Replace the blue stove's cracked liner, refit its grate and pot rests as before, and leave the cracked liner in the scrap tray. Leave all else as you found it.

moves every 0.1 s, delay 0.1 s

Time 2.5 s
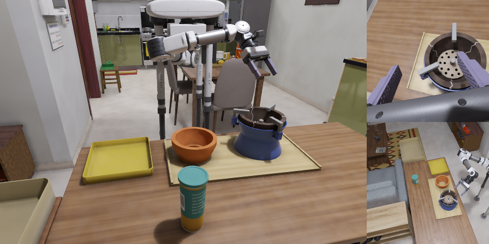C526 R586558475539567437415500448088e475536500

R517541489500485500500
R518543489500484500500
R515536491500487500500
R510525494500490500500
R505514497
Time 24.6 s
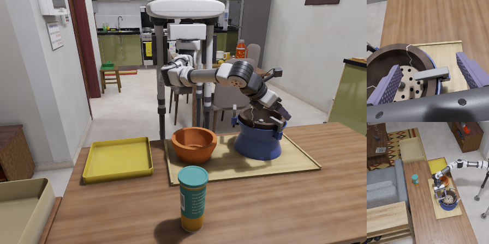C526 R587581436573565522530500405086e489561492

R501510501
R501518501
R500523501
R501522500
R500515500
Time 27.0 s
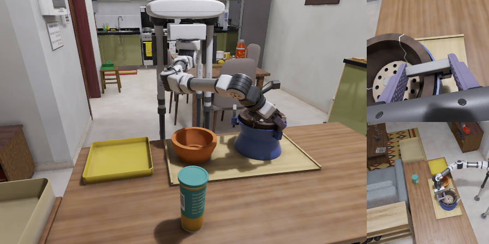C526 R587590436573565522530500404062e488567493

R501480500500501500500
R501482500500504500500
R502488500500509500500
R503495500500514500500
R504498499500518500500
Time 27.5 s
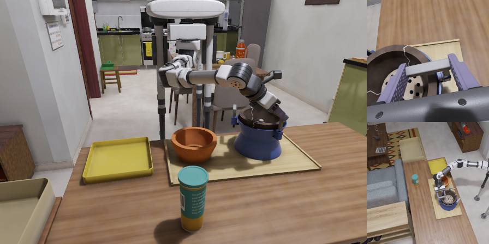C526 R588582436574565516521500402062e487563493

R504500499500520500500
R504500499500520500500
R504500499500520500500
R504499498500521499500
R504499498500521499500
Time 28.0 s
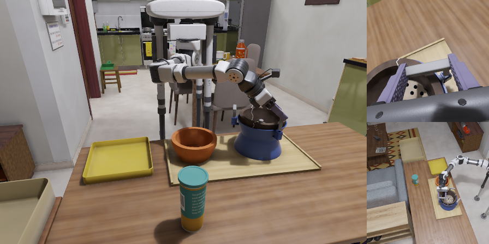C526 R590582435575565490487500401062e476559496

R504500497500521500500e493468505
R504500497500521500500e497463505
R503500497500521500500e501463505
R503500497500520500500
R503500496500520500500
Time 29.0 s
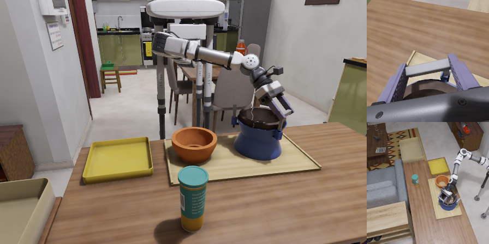C526 R594582432550565443425500434062e480531499

R502499495500521500500e520510491
R501500495500521500500e522508492
R500500496500519500500e524499495
R500500497500514500500
R500499498499509500500
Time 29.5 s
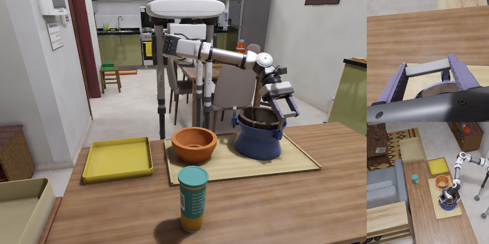C526 R594583430527565429407500464062e491533496

hold
R500500500500502501500
hold
hold
hold
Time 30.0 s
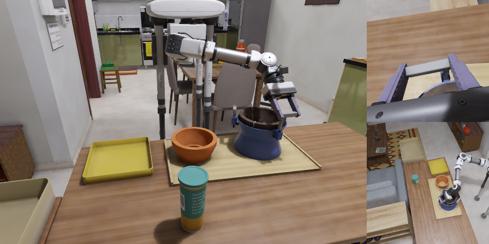C526 R594582429522565427405499470062e494532495

R500501500501500498500
R500502501502500497500
R499503500
R499503500
R500503499
R500504500
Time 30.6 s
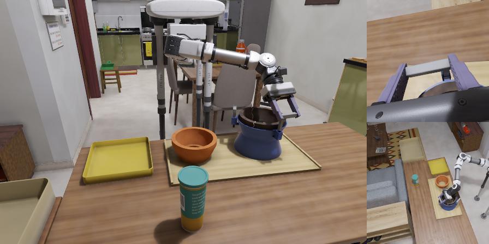C526 R594583429524566429405503470062e493533495

R500504500
R500505500
R500505500
R500506500
R500505500
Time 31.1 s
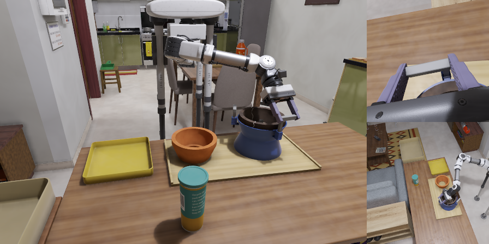C526 R594586429524566429405502470062e493535495

R500505500
R500505500
R500506500
R500506500
R500506501
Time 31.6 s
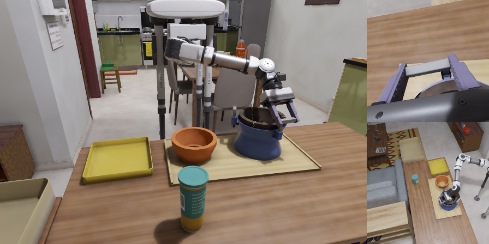C526 R594589429524566429405502470062e494536494

R500505501
R500505500
hold
R500501500
hold
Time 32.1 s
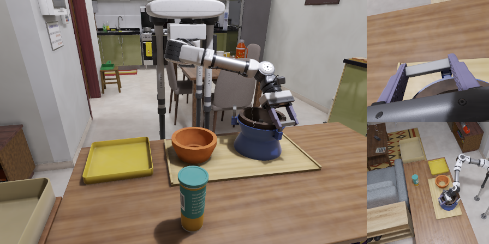C526 R594591429524566428405502470062e494538494

hold
R500501500500500500521
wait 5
R500499500
hold
hold
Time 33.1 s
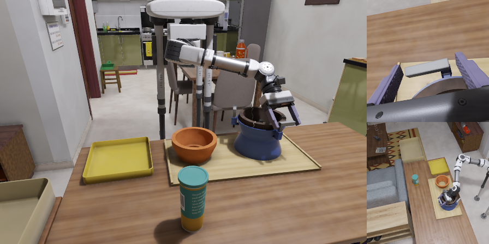C526 R594591429524566428405502470083e494538494

hold
R500494500
R500487500500499500460
R498479503501497501460
R496477507502495501460
R493485513503490502461
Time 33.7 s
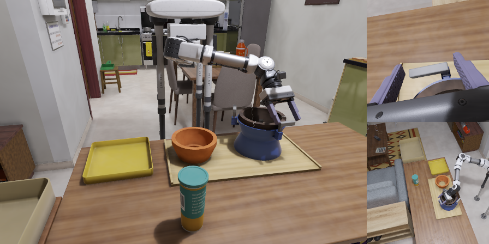C526 R594585430525566430405502468070e493535495

R491498517504486504500
R488505520504483505500
R488506522505482504500
R487504523506482504500
R488502523506482505500
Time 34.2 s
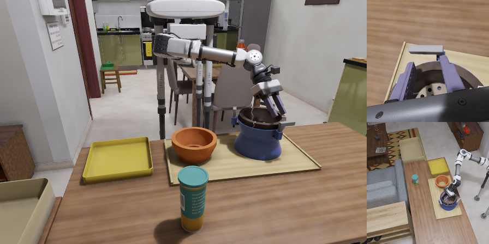C526 R589584439538573443417499444038e481533498

R488501522506482505500
R488501522505482505500
R488501521505482504500
R489500520505483504500
R492500515504487503500
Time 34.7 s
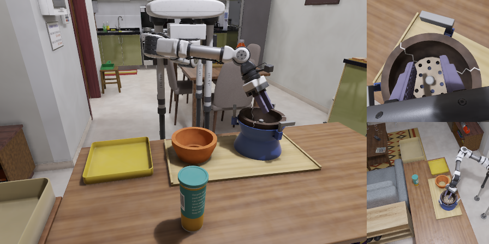C526 R582585451546581463438499421038e471533502

R495500510502492502500
R497501505
R499500502501499501500
R500500500
hold
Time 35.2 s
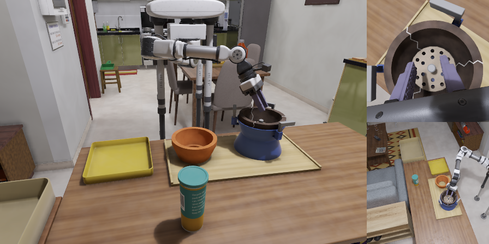C526 R580585454547583470447500415038e467535503

hold
R500504500
R500510500
R500519500
R500526500
R500530500e501510497
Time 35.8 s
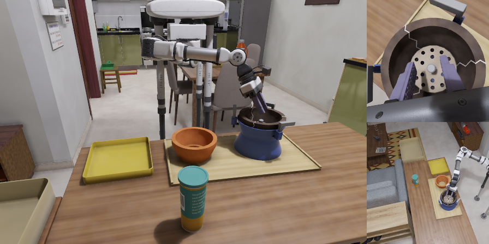C526 R580589454547583471447500415038e468537503

R500529500
R500522500
R500515500
R500507500
hold
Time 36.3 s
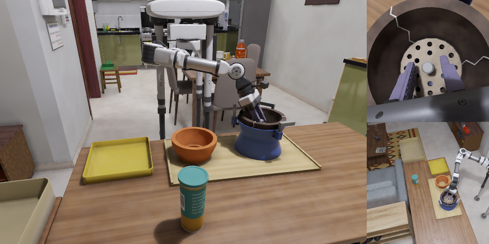C526 R580601454547583470446500416038e468542502

hold
R500500500500500500462
hold
hold
hold
hold
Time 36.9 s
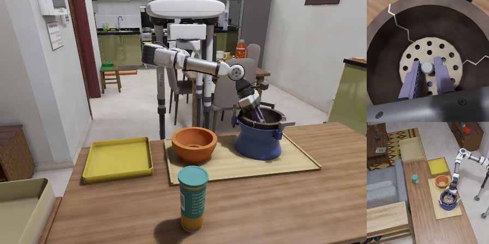C526 R580602454547583470446500416020e468542501

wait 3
R500493500
R500485500
R500471500
R501460500
R506453503
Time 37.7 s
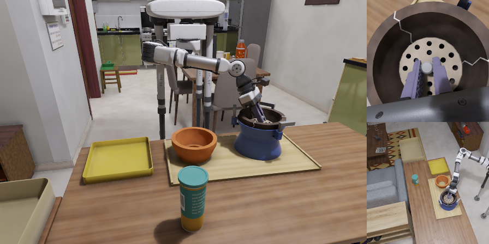C526 R581596454547583471447500416016e468539502

R514454507
R528463515499501500500
R539475522e530489491
R546487526500501500500e537500486
R549496527500502500500
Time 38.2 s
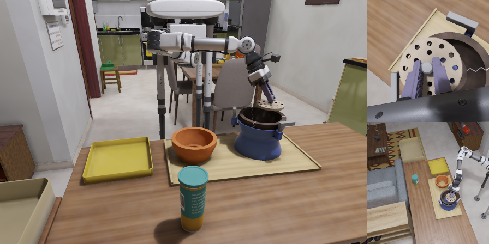C526 R591577460547583470446500416016e476529502

R549504527
R549509528
R546517527500501499500
R544524525
R542529524500502500500
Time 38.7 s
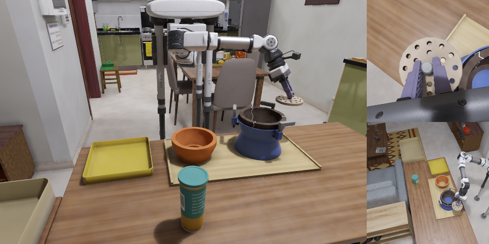C526 R615579473546583469444500417016e498528496

R541531523
R538534522499501500500
R534536519
R523538514
R512538508
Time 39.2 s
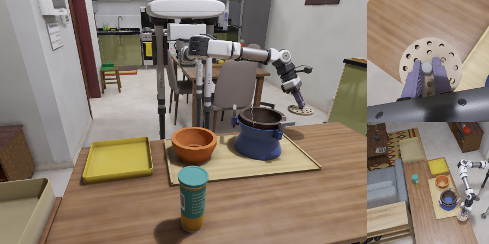C526 R634594484545583467442500418016e520535494

R504539504
R501538502
R500537500
R499534500
R499526500
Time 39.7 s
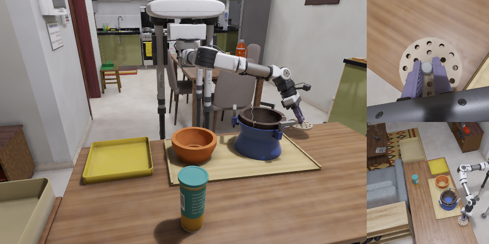C526 R639614486545583467442500419016e525545493

R499516500
R500507500
hold
hold
hold
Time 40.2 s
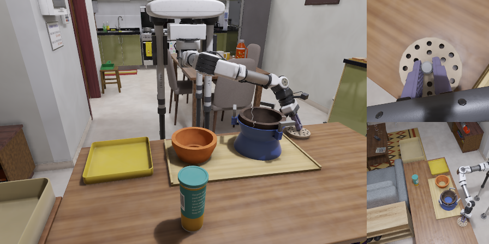C526 R639624486545583467442499419016e526550493

R500500500
R500502500
R500504500
R500505500
R500505500
R500504500
R500500500
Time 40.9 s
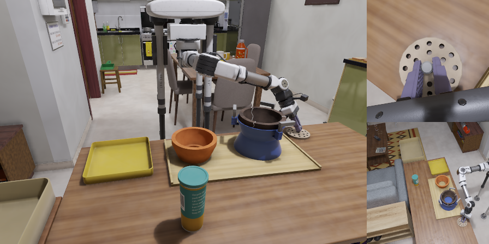C526 R639626486545583467442500419016e526552493

hold
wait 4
R500499500500500500522
R499500500
hold
hold
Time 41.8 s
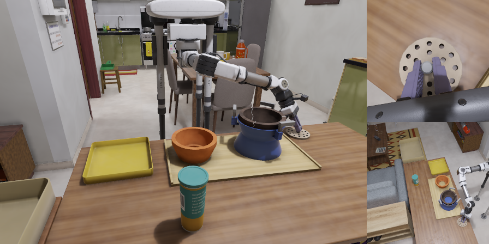C526 R639626486545583468442500419016e526552492

hold
hold
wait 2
R500493500
R500484500
R500470499
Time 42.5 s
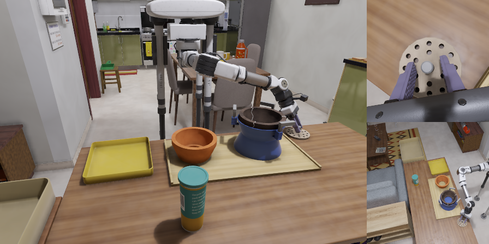C526 R639626486545583467442500419038e526551493

R499459498500500500497
R492452493
R484450488500500499500
R475453481499499498500
R469457477
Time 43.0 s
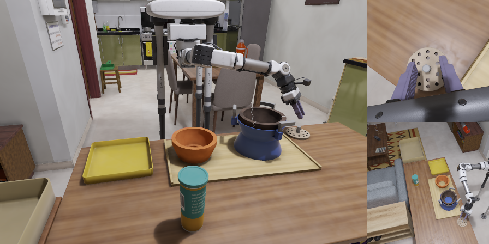C526 R636605484546583467442500419035e520541493

R466461474499499499500
R464463472499499498500
R462469471499498498500
R458476469499498498500
R456486467499498498500
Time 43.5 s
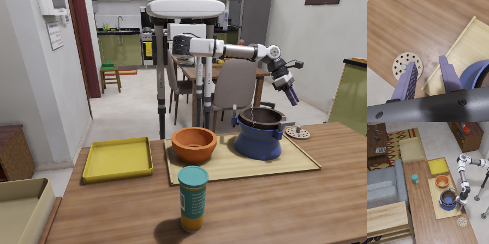C526 R618585471549580467444500417035e499533495

R454495465499499498500
R454499465499499498500
R454500465499498497500
R454500465499498497500
R453501465498498498500
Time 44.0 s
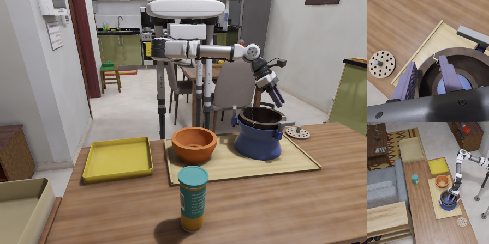C526 R597581456553578466446500416035e476537499

R455501466498498498500
R459500469
R468500476499499498500
R479500485
R490501493
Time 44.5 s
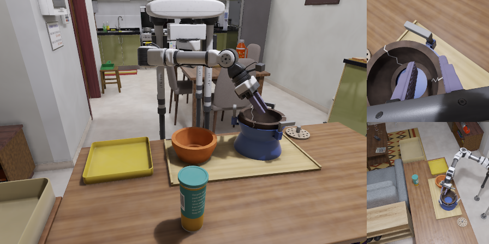C526 R573581438557575466449500414035e462545504

R497500497
hold
hold
R501505500
R501512500
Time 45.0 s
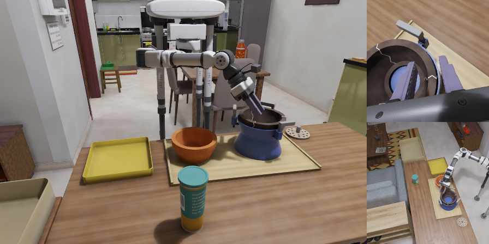C526 R571581436558574466449500414035e460546505

R500523500
R500530500
R500526501
R500518501
R500509501
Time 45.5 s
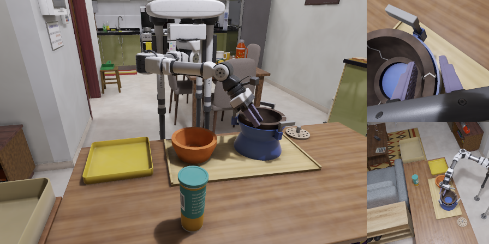C526 R571593436558574466449500414035e460551504

hold
hold
R500499500500500500465
hold
hold
hold
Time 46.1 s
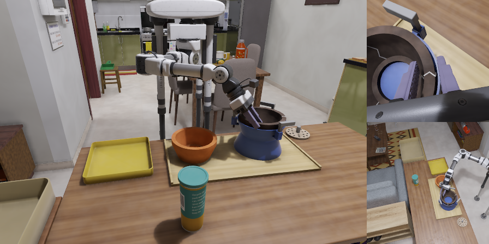C526 R571594436558574466449500414022e460552504

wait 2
R500499500
R500492499
R500484499
R501484500
R500490502
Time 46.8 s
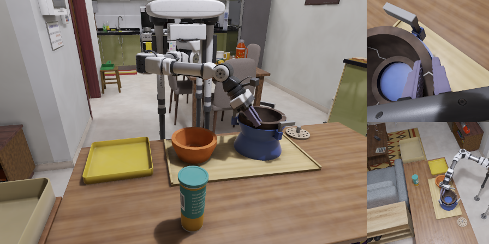C526 R571592436557575465449499414015e460551504

hold
R499498501502500498500
hold
R500498500
R500497500
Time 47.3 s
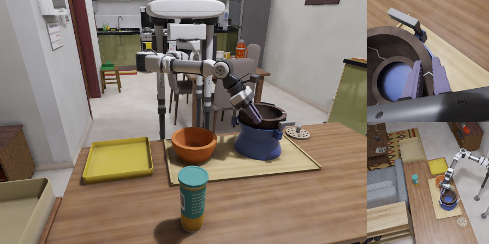C526 R571590436558574466449500414015e460550505

R500492501
R500484501
R500470501
R498459500
R491451499501502499500
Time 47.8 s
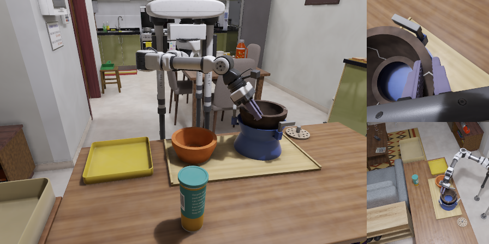C526 R571584436558574466449500414015e460548505

R481453498501504499500
R466462498501506499500
R452475497501508499500
R444487496501510499500
R442494496501511499500
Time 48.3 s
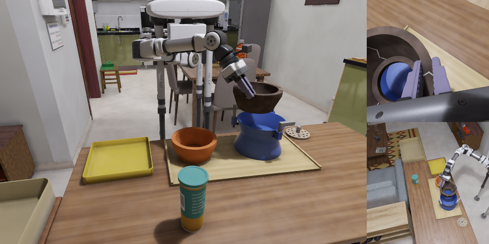C526 R558565435555574462443500418015e454539511

R442498497501511499500
R441499498501510499500
R441499498501510499500
R441499497502511499500
R441499497502511499500
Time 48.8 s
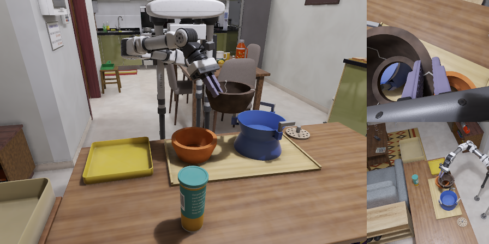C526 R528564434547574452429500429015e439539526

R441499498501511499500
R441498499500511499500
R441498499501511499500
R441498498501511499500
R441499498501511499500
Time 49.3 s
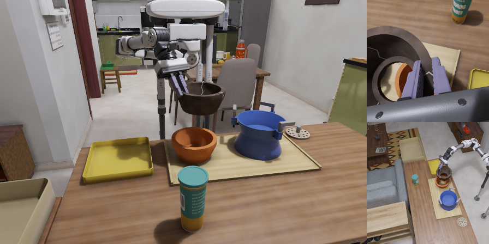C526 R498563433537575445417500444015e429540540

R442502499500511499500
R442506500501511498500
R445514500501510498500
R447522499501510499500
R451530500500509499500
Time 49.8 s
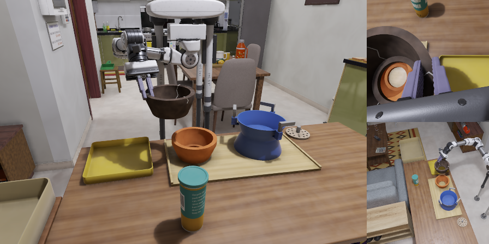C526 R468566432526575439408501461015e424543551

R453532500500509499500
R454534501500508499500
R455534500501508499500
R455535501501509498500
R456535500500509498500
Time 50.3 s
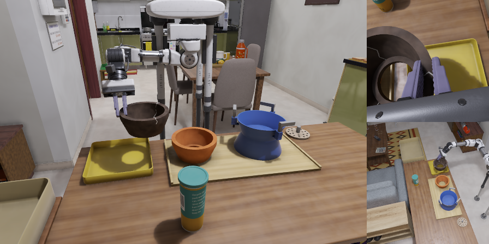C526 R444584432516575436403499476015e420552558

R456536501500509499500
R458536501500508499500
R466537501500506498500
R476538501500504498500
R489529500
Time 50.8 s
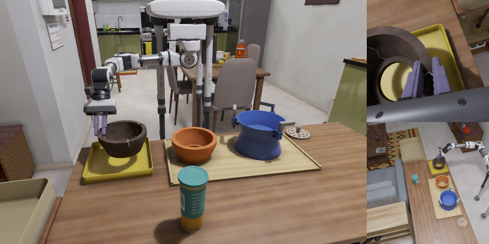C526 R422603432506575434400500490015e420562561

R497518501500501499500
R501507501
hold
hold
R501498501500500498500
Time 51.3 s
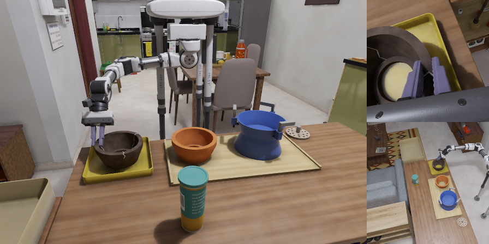C526 R419613432505575434400499492015e420567561

hold
R500500501
R500502500499500498500
R500504500
R501504501
R500498501
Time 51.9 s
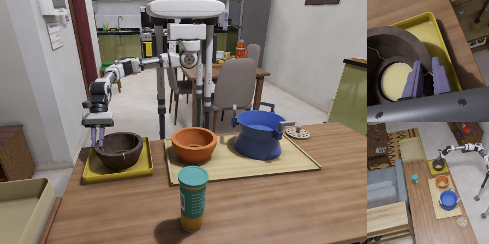C526 R419614432505574433400500492015e420568562

hold
hold
hold
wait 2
R501499500500500500523
hold
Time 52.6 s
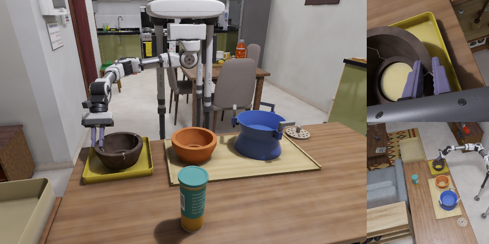C526 R419614432505574433400500492015e420568562

hold
R500501501
hold
hold
hold
R500494500
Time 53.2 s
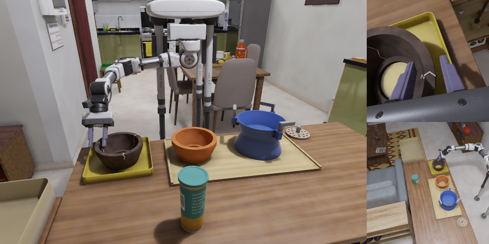C526 R419614432505574433400500492038e420568562

R501486500
R507473500499499500500
R516465500499498500500
R531467500499496500500
R545476500498494499500
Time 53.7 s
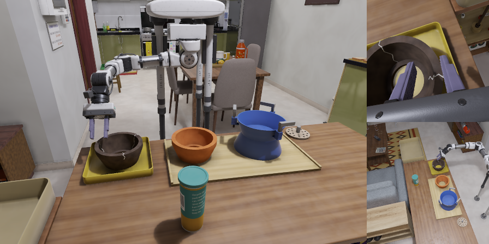C526 R423602432507574433400500490038e419564562

R554488501497492499500
R556495501497492499500
R557499500497492499500
R558499500497492499500
R558500501497492499500
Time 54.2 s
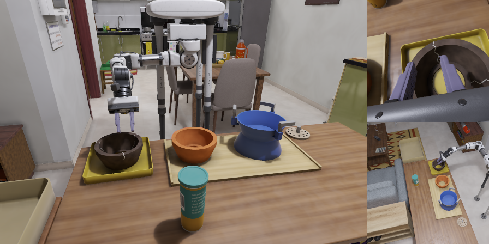C526 R451598432516570431403500477038e420561561

R558500501497491499500
R557500501497491499500
R557500500497492499500
R555500501497493499500
R551500501497493499500
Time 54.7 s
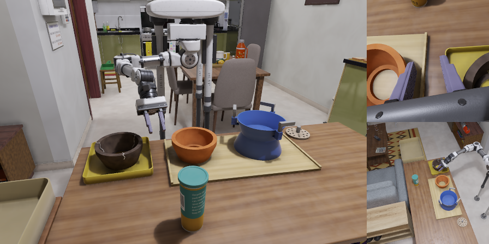C526 R480598432527566430407500464038e421562554

R539499501498494499500
R525499500499496499500
R512500500
hold
hold
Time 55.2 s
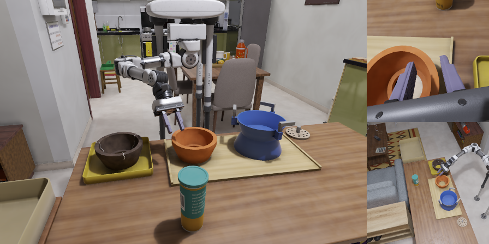C526 R494598432533564431410500457038e424564548

hold
R498506499
R497514498
R498525498
R500532499
R501529500
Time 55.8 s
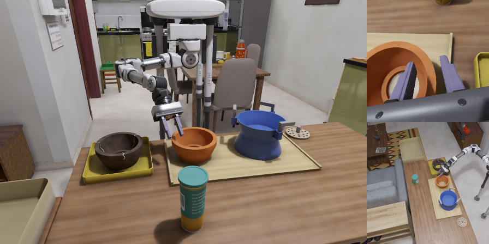C526 R494605431533564431410500457038e424567548

R500521501
R500510500
hold
R500500500
R500500500500500500462
hold
